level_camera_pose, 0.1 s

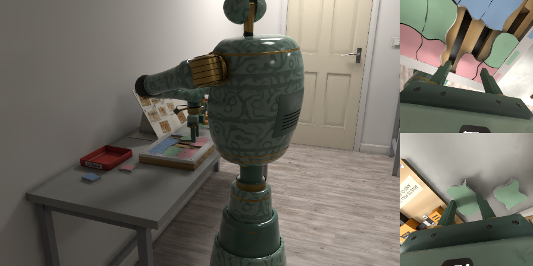R -9 659 2016, 2 100 2, -69 3 -72, 49. L -31 623 1712, 1 100 1, 18 -1 98, 69. Base. Camera 708, 0 33 94, 100 1 0
R498665754502600502431503428049 L492656678501600501518499598069 B500500500

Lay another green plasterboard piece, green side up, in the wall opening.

R496656748502600501417503444039 L485653674501600501518499598069
